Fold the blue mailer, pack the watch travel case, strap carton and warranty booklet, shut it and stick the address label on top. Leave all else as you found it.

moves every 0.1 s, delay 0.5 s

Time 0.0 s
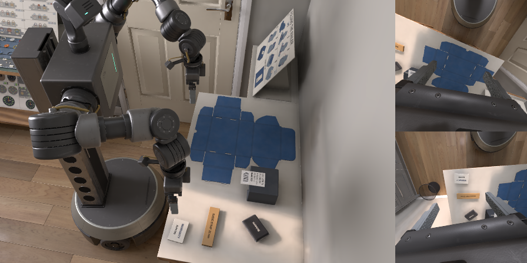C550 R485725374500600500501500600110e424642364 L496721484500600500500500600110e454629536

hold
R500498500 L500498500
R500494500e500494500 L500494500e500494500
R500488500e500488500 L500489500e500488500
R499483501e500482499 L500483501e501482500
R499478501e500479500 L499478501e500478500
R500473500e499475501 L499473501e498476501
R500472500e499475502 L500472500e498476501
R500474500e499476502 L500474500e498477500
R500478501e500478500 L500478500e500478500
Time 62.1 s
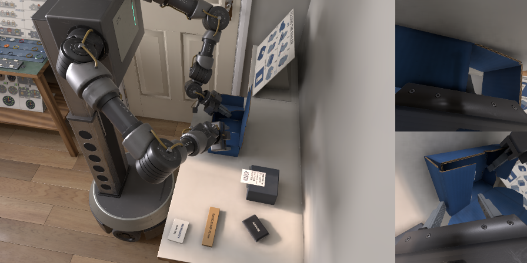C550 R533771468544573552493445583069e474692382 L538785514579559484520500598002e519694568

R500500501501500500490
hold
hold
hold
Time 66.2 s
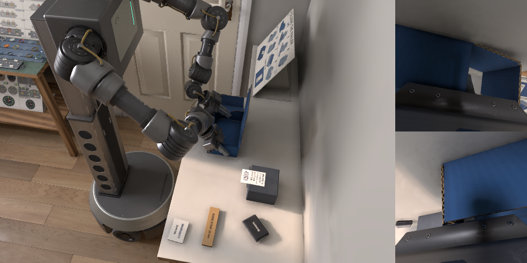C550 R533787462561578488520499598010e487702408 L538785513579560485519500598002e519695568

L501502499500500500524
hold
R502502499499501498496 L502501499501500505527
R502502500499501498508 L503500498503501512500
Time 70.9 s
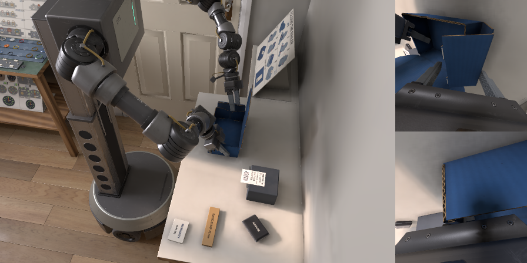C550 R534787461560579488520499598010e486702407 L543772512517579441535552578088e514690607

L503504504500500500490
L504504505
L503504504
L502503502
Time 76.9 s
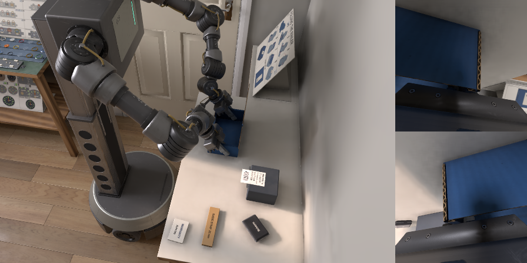C550 R534787462562578488520499598010e486702408 L544787513561578488519500598010e514703582

R493480500510493504500 L494481503492507508500
R495484500509494505500 L495484502493505508500
R496485500509495505503 L496484502494505508503
R495482499507496506500 L496482503496504509500
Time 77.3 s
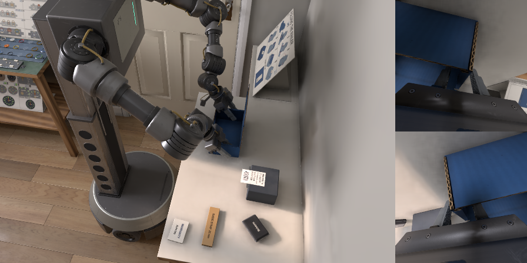C550 R535783461565576498512492599044e489693403 L544783512559578478525508597044e517696587

R494481498505498507500 L496481504499502509500
R496487498503499506500 L498487503500501506500
hold
hold
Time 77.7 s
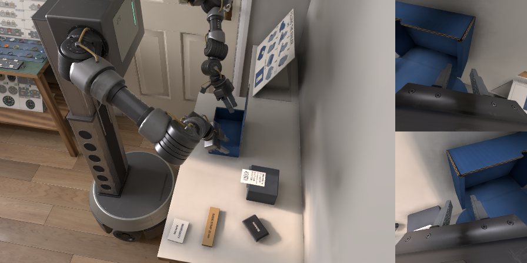C550 R532774460560578516503477597044e487684391 L542774514547580463533523592044e518687598

hold
hold
L499500500
hold
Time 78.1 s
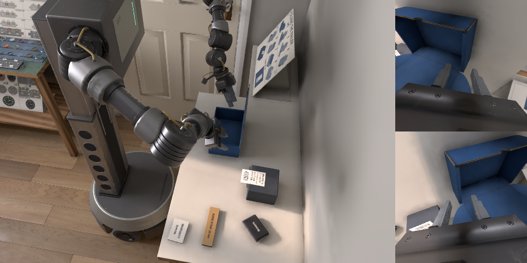C550 R530767460552581525501470595047e485677386 L540767515537583458533530589047e519681602

hold
hold
R503499479496507499504e499494496 L501499507500507498500
R507498457493514498508 L501498514501515496500
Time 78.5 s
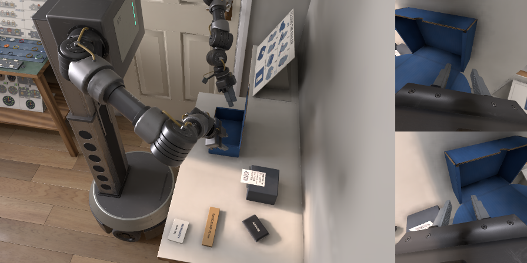C550 R530768460552582525502470595047e485677386 L540767515537583458533530589047e519681602

R509497446492518498500e487500485 L502497518501519495500e494489523
R509498445492518498506 L501497517501519495500
R508499442493519497500 L502498517501519496500
R509498441496520496505 L502498517501519496500
R509498442499520495500e476505479 L503498517501520495500
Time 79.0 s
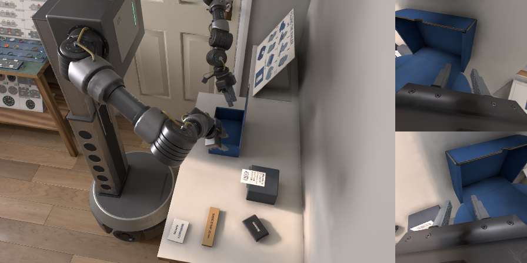C550 R530768459552582524502470595047e485676386 L540767515537583458534530589047e519681603

R509498442500519495505e476504481 L503497516500520495500
R511500445499519498500e482508488 L506496512500519496500
R514503450499519502503e489514496 L509496509501519496497
R517507456499519505500e498519506 L512496506501519495500
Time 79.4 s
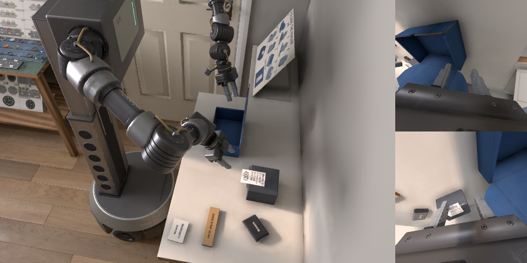C550 R534767435558581499528481594060e479676379 L541766523529582450560525576047e516677612

R520509459498518508504e507520514 L515495504501519495500
R520509464498517510500e514520521 L516494503501519495500
R519509465498517511503e519519526 L516494502501519496500
R519509466498517510500e523516531 L516494502501519496500
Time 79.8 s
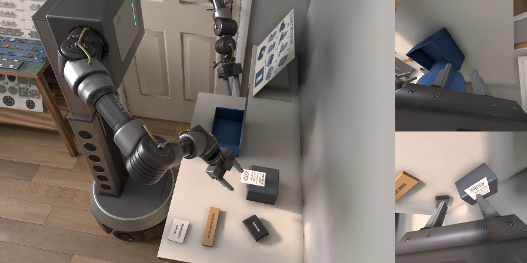C550 R538766411560578481552480583070e471678372 L542765529520580444580520556047e514673618

R518508469498516510500e526510533 L516495501502519495500
R511505481498511507500 L517494501501519495500
L517494502501519495500
R501499500 L516494503501519495500
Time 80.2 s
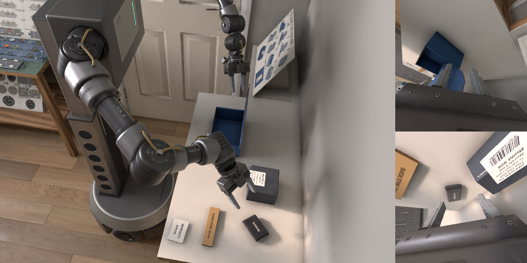C550 R546769394545583466573488568077e472686376 L548763531509580441594513532044e516669616

L514494502501518495500e507495480
R500500500 L509495500501511497500e505500487
L504499500e501500495
hold
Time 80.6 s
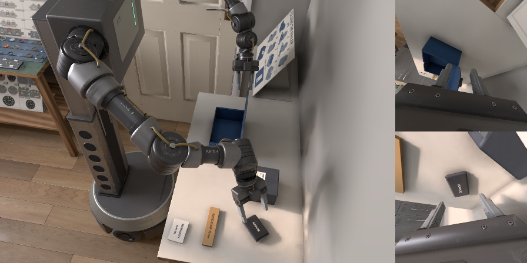C550 R553773382525587457586500551080e481690388 L555761532498581441600506506044e520665609

L500500501500500500500
hold
hold
hold
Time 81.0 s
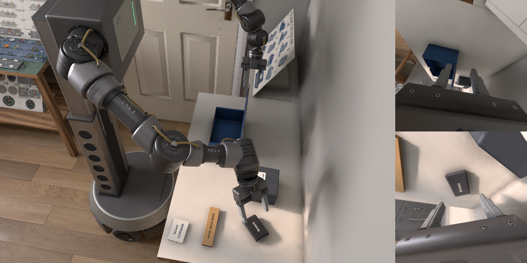C550 R553772381525586456587500550080e481690388 L560758532490582443598500483044e523663602

hold
R499499500
hold
hold
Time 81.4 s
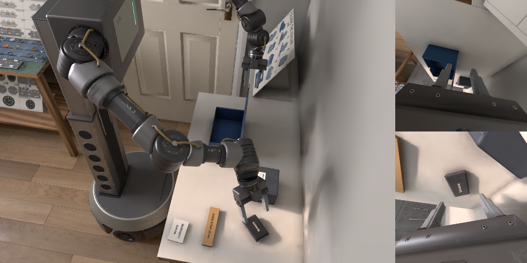C550 R553773382525586456586500550080e481690388 L561758533489582443598500482044e523663601

hold
R501516496
R501530492
R501533491500501500500
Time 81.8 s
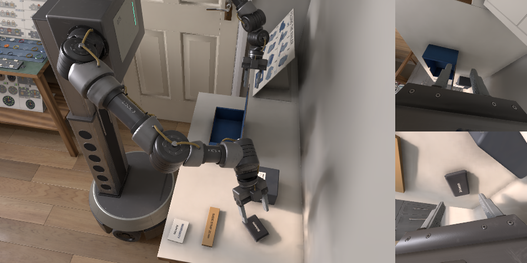C550 R553772382525586456586500550080e481690388 L561758533489582443598500482044e523663601

R503526493
R503523495
R502519495
R501511497
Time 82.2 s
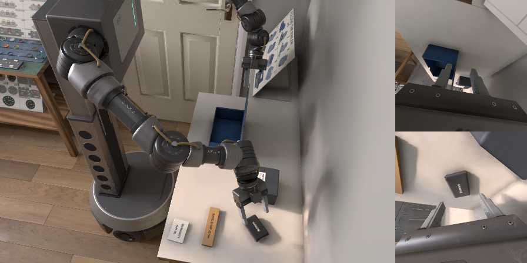C550 R553776381525587456587500550080e481691389 L561758533489582443598500482044e523663601

R500504499
hold
R500500500500500500470
R500500500
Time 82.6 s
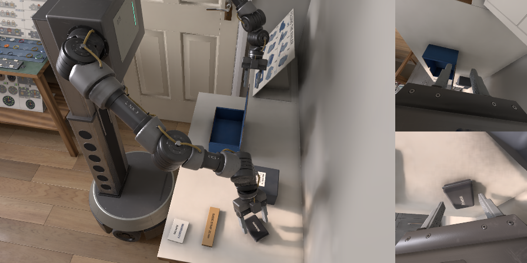C550 R554787378524587456587500549080e482696394 L561758533489582444598500482044e523663601

hold
hold
hold
hold
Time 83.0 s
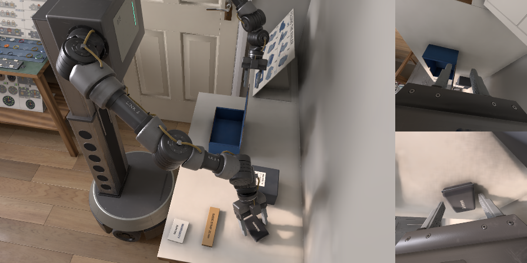C550 R554789377525586456587500549080e482698396 L561758533489582444598500482044e523663601

hold
R500500500500500500490
R500499500
R500493500
R500485500
R500472500e497484484
R499464500e498480483
R499473500
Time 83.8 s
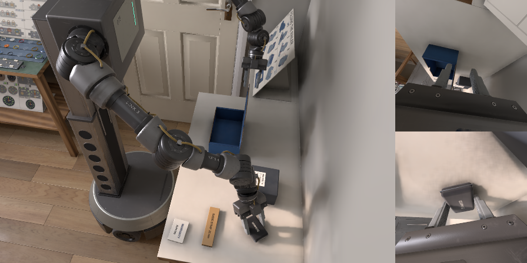C550 R554789377524587456587500549057e482698396 L561758533489582443598500482044e523663601

R499489500500500500500
R500498500
hold
hold
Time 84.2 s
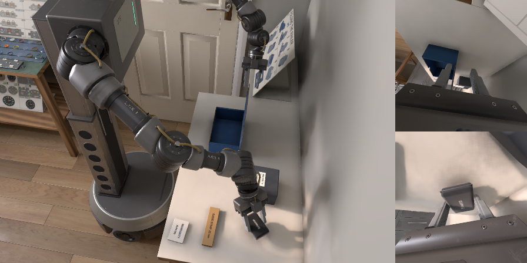C550 R554782377525586456587500550057e482695393 L561758532489582443598500482044e523663601

hold
hold
L499499501
hold
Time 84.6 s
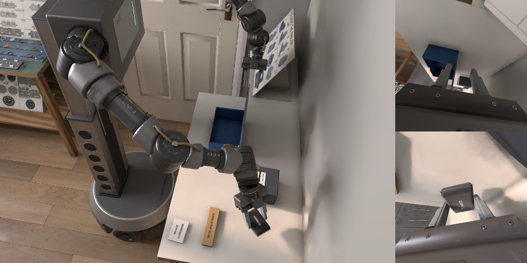C550 R554777377525586456587500550057e481691389 L561759533489582443598500482044e523663601

hold
L499500500
R499499501
hold
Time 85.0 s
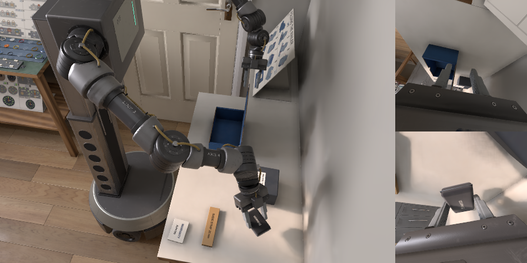C550 R554777377525586456587500550057e481691389 L561758533489582443598500482044e523663601

R495499508501497497500
R487497521502492491500e469510472
R479495532502488487500
R475493536503486485500
R475493537504486485500
R475493538504486485500
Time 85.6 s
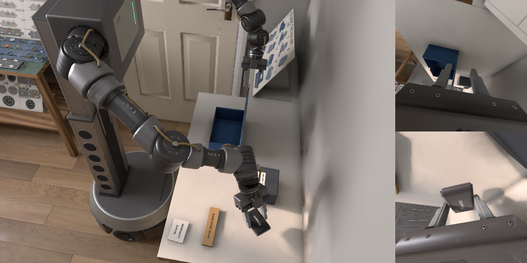C550 R554777377525586456587500550057e481691389 L560758533489582443598500482044e523663602

R475494540504486485500
R473493542503485485500e472497482
R470492544503485488500e479498488
R468490547502485492500e486501494
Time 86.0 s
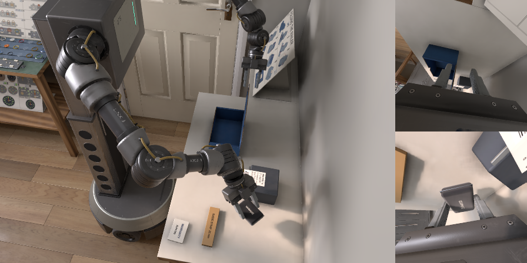C550 R547775388544582464578486561057e467695377 L560758533489582443598500482044e523663602

R467491549501485497500e492505499
R467491551500486500500e497508503
R469492551499486502500e502510506
R470492553499486503500e506512510
